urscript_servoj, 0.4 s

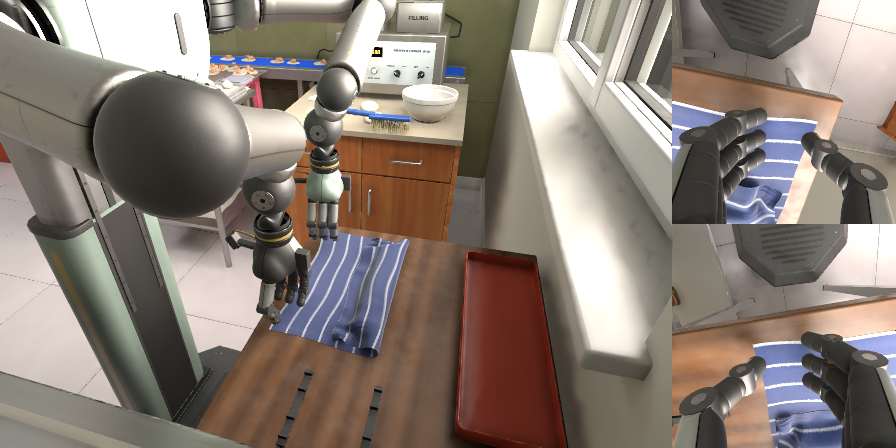R joints 87 18 -115 123 -70 -16 105, 334 -62 33, -1 0 -100, 4 100 0, 34, tips 0 -27 145, 23 25 147, 0 25 147, -23 25 147. L joints 90 43 -121 133 -66 -21 96, 324 192 33, 0 0 -100, -17 99 0, 34, tips 0 27 145, 23 -25 147, 0 -25 146, -23 -25 147. Torso joints 759. Base. Camera 609 -531 557, -28 78 -55, 94 33 -2
servoj([1.5204, 0.3068, -1.9994, 2.1461, -1.2197, -0.2742, 1.8406]) # right
rq_move(186) # right
set_thumb([0.000, -0.027, 0.145]) # right
set_index([0.023, 0.025, 0.147]) # right
set_middle([0.000, 0.025, 0.147]) # right
set_ring([-0.023, 0.025, 0.147]) # right
servoj([1.5652, 0.7424, -2.1135, 2.3276, -1.1541, -0.3702, 1.6793]) # left
rq_move(186) # left
set_thumb([0.000, 0.027, 0.145]) # left
set_index([0.023, -0.025, 0.147]) # left
set_middle([0.000, -0.025, 0.146]) # left
set_ring([-0.023, -0.025, 0.147]) # left
set_torso([0.759])
set_base([0.000, 0.000, 0.0000])

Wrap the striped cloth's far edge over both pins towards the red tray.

servoj([1.4821, 0.3003, -2.0214, 2.1084, -1.1974, -0.3107, 1.8087]) # right
rq_move(184) # right
set_middle([0.000, 0.026, 0.146]) # right
servoj([1.5215, 0.7376, -2.1251, 2.2904, -1.1258, -0.4075, 1.6546]) # left
rq_move(184) # left
set_index([0.023, -0.024, 0.147]) # left
set_middle([0.000, -0.026, 0.146]) # left
set_base([0.000, 0.000, -0.0003])
